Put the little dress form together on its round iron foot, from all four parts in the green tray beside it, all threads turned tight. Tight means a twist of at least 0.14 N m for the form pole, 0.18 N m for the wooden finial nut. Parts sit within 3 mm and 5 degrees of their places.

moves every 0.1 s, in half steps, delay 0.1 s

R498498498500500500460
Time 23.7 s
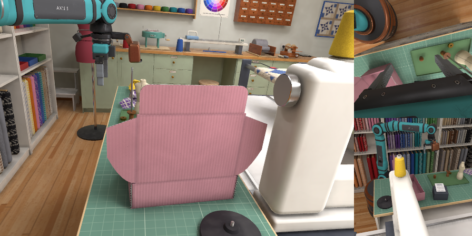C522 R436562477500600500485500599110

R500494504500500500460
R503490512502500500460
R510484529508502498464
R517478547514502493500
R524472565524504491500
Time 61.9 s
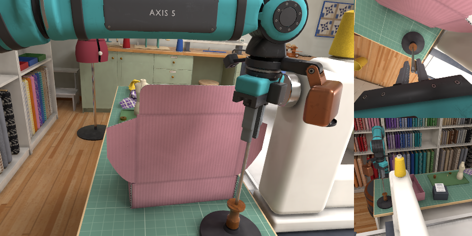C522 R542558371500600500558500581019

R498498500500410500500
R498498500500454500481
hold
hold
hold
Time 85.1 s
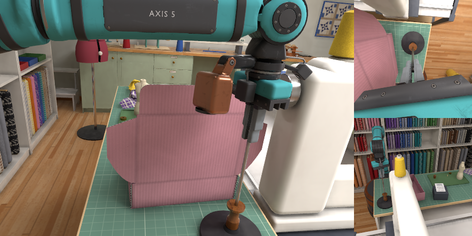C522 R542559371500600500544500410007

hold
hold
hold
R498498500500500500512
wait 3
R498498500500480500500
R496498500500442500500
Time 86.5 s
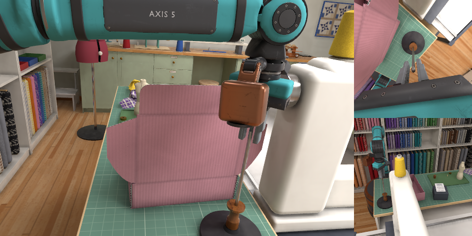C522 R542559371499600500590500457019

R496496498500370498500
R498496498500370500500
R498498500500370500500
R498498500500370500500
R498498500500370498500
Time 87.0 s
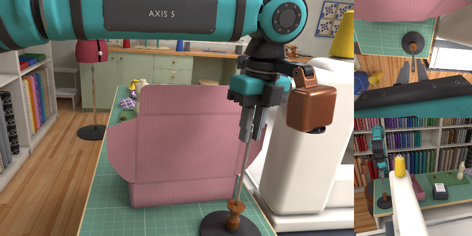C522 R542559371500600500584500554019

R498496500500370498500
R498498500500376500500
R498498500500414500500
R498498498500458500481
hold
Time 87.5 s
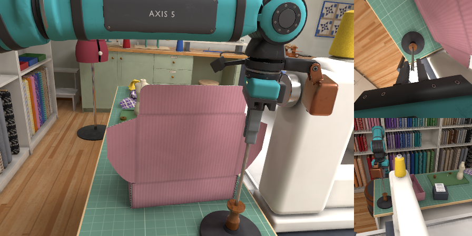C522 R542559371500600500507500600019

hold
R498496500500500500500
R498496500500508500500
R496496500500544500500
R496496500500588500500
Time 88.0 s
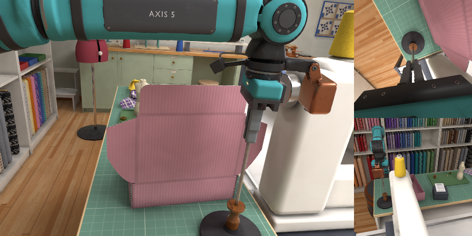C522 R542559371500600500505500600007

R496498500500618500500
R498498500500628500500
R498498500500630500500
R498498500500630500500
R498498500500630500500
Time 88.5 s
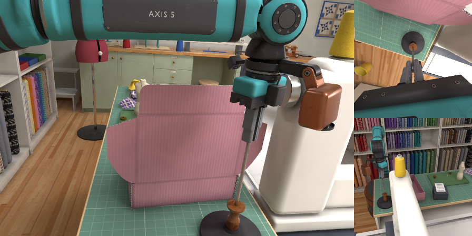C522 R542559371500600500581500558007

R498498500500630500500
R498498500500630500500
R496498500500630500500
R496498500500630500500
R496498500500630500500
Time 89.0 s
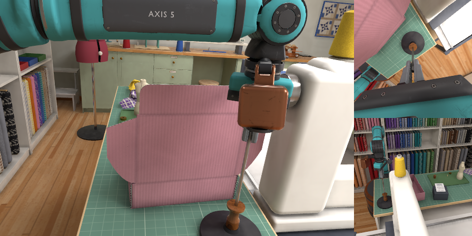C522 R542559371500600500593500463007

R498498500500628500500
R498498500500594500500
R496496500500552500500
hold
hold
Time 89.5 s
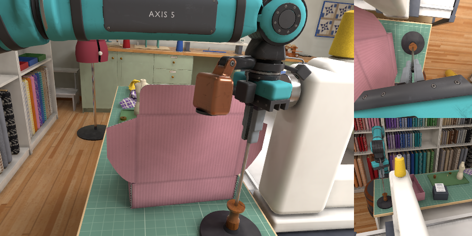C522 R542559371500600500545500411007

hold
R498498500500500500500
hold
hold
hold
R498498500500500500512
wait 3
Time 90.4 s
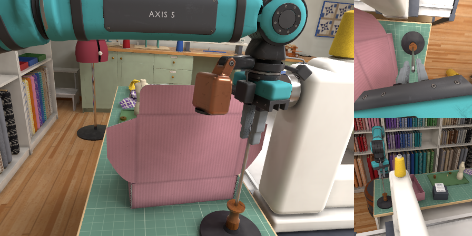C522 R542559371500600500544500410019

hold
R498496500500472500500
R496496500500430500500
R496498500500394500500
R496498500500376500500
R498498500500372500500
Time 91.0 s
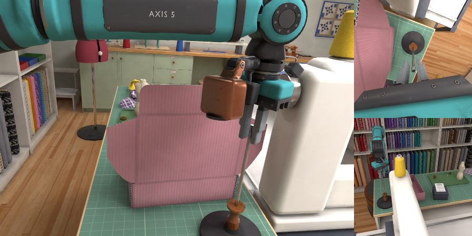C522 R542559371500600500571500430019

R498498500500370498500
R498498500500370498500
R498496500500370498500
R498496500500370500500
R498498500500370500500
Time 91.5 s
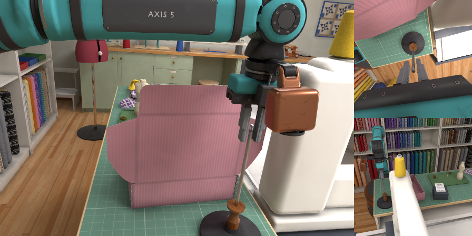C522 R542559371500600500597500522019

R498498500500370500500
R498498498500370498500
R498498498500370498500
R498498498500386500500
R498498500500428500500
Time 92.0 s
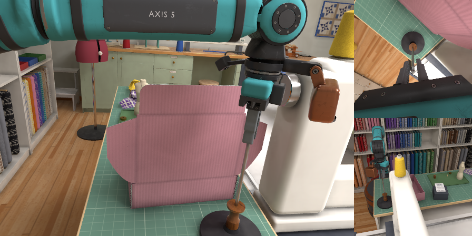C522 R542559371500600500533500594019

R498498500500468500481
hold
hold
hold
R498496500500518500500
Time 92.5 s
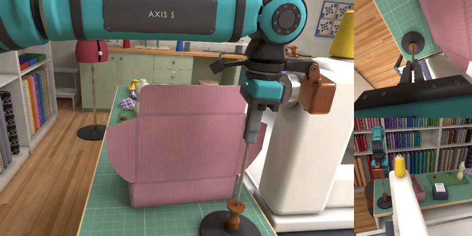C522 R542559371500600500501500600007

R498496500500558500500
R498496500500598500500
R498496500500622500500
R498496500500628500500
R498496500500630500500
